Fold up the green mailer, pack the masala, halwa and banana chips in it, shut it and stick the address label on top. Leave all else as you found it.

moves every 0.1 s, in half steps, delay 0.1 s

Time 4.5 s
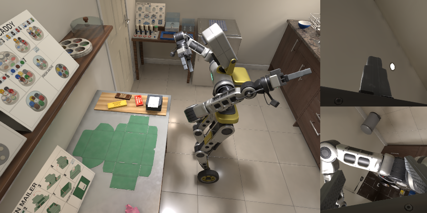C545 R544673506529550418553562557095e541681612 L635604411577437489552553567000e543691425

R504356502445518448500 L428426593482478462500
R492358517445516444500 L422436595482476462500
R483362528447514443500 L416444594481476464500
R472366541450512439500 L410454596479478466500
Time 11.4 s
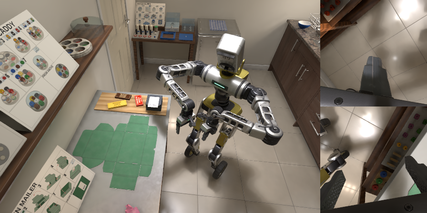C545 R544759448497600498423497437095e504693508 L574760432480597484575526561000e649706407

B500500562
B500500556
B500500549
L498500500 B500500543
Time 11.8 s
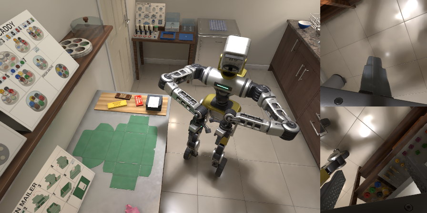C545 R557759438498600498434497425095e509693489 L589760427483597481564526572000e669706415

B500500535
B500500527
B500500519
R498500502 B500500511
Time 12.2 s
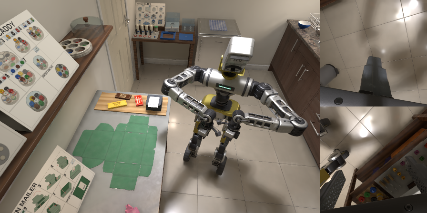C545 R566759433498600497442497419095e513693480 L599760425485597479557526578000e679706421

L498500502 B502500504
B509500500
B520500499
L498502496 B532500499
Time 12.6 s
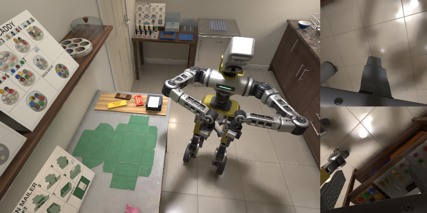C545 R566759431498600497443496418095e511693476 L599760423485597479556526579000e677706417

R498502496 B543500500
B552500500
B558500499
B562500499
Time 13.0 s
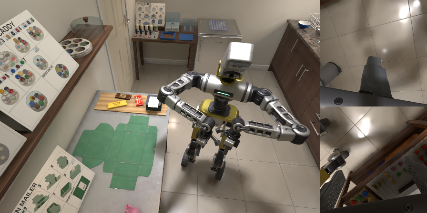C545 R558759412498600497442496418095e503693456 L591760404485597479556526579000e668706397

B564500499
B563500499
B560500499
B555500499
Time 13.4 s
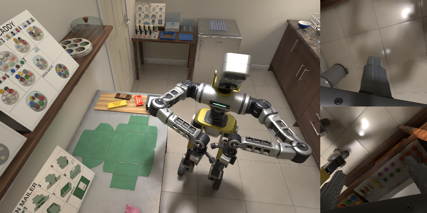C545 R546759386498600497442497419095e491693431 L580760378485597479556525579000e657706371

B547500499
B538500499
B528500500
B517500500
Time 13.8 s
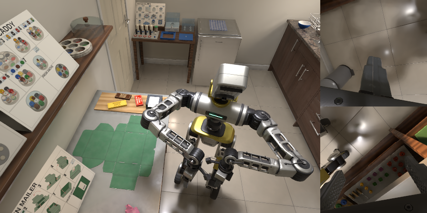C545 R538759367498600497442497419095e484693415 L571760359485597479556525579000e650706355

B506500499
B500500494
B499500485
B500500476
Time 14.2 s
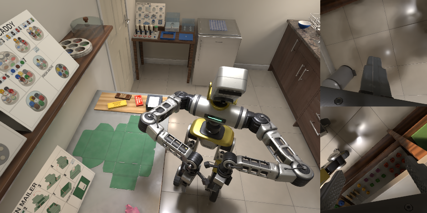C545 R536759367498600497441497419095e483693416 L569760359485597479557526578000e647706352

L498500500500502500500 B500500467
R498500500 B500500458
R498500502 B501500450
R498500502500502500500 L498500500 B501500444
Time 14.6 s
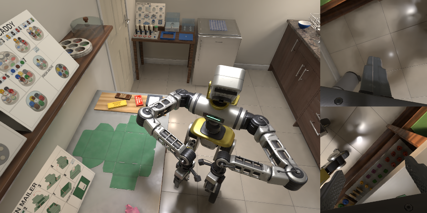C545 R526759373498600497432496426095e478693429 L558760361482597481566526570000e633706346

B500500438
B500500432
B500500427
B500500424
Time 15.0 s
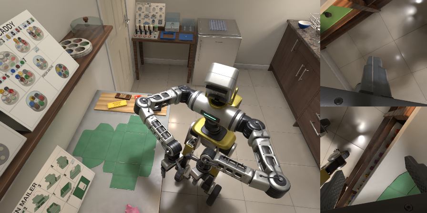C545 R510759387497600498419496442095e474693452 L539760368479597485579526556000e609706338

B500500421
B500500420
B500500420
B500500421
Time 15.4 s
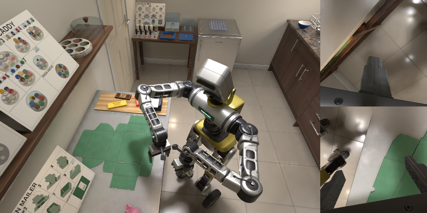C545 R494759407497600499407497463095e475693479 L518760382476597490590526535000e578706336

B500500422
B500500425
B500500429
R500500500 L500500500 B500500434
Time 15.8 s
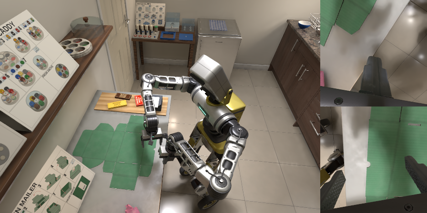C545 R485759430497600499401497486095e483693504 L502760400475597496596526513000e550706341

B500500440
B500500447
B500500454
B500500462
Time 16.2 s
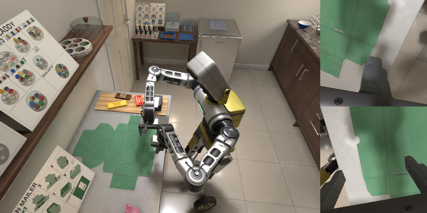C545 R481759448497600500400497504095e491693520 L493760416474597501597526496000e531706349

B500500471
R500500498 L500500498 B500500480
B500500489
R500500498
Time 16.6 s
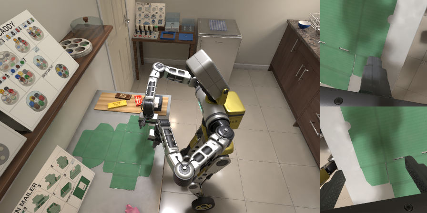C545 R480759456497600500401497512095e496693526 L489760423475597503596526488000e524706352

hold
hold
hold
R502540498 L502514500501500506500
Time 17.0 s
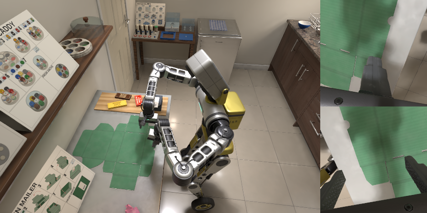C545 R480759456497600500401497512095e496693526 L489760423474597503596526488000e524706352

R504578496 L504528498501500512500
R505594494500498500500 L504536496500500516500
R505592494e493542485 L504534496502500516500
R507592495 L506534497502498516500
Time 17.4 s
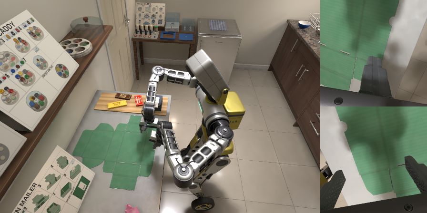C545 R481776455497600501401497511095e494703523 L490766423466594504593535489000e526710350

R507586495 L506532499502498516500
R504562496 L506534499501500514500
R500534500 L506534497501500514500
R500522500 L506534497502500516500
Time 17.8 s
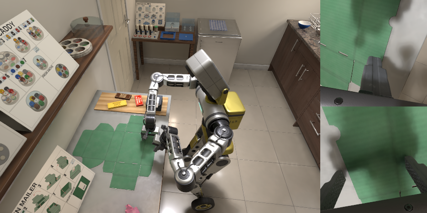C545 R482791455497600501401497511095e493710521 L491773423455589505589545490000e528716349

R500526502 L504534498502500516500
R500528502 L502534498501500514500
R500528502502498502496 L502534496501500514500
L502534496503500514500
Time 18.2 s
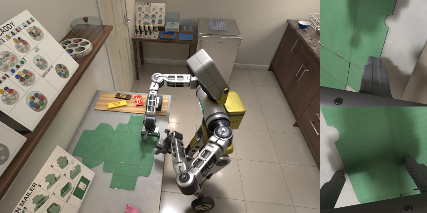C545 R482791455497600500401497511095e493711521 L493780422445583506582556490000e530722348

L502534496503500514500
R498528502500500502496 L502534496503500514500
L502532498503500514500
R498528502500500500496 L500520498e504514504
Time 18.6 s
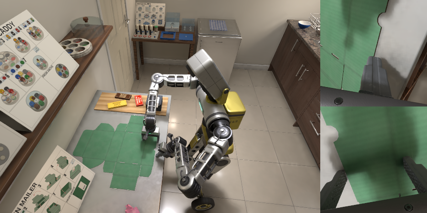C545 R482791454497600500401497511090e493711521 L494788422436576507576565492000e533729348

L498508500500500502500e496500504
R498524502499500486496
R498518502499500472500
R496514504498500464496
